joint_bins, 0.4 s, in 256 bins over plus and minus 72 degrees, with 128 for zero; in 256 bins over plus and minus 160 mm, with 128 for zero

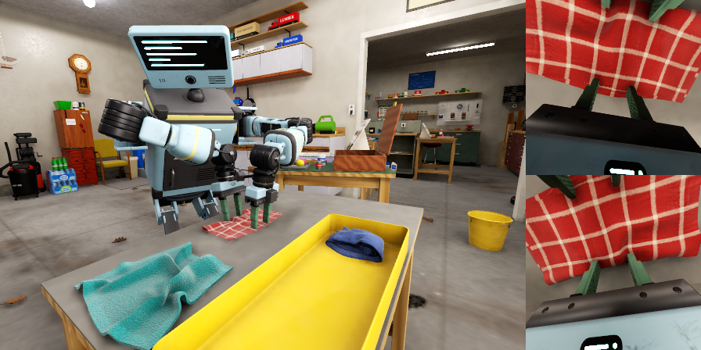R joints 127 11 -111 112 75 -69 85, 419 11 15, 16 5 -99, 34 -94 1, 50. L joints 120 18 -101 84 94 -78 -95, 527 52 14, -11 -4 -99, -33 94 0, 50. Torso joints 297. Base. Camera 1165 -348 302, -83 54 -18, 55 84 -2

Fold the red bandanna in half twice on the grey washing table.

127 128 128 127 127 128 128 98 128 129 128 129 127 129 128 99 128 128 128 128
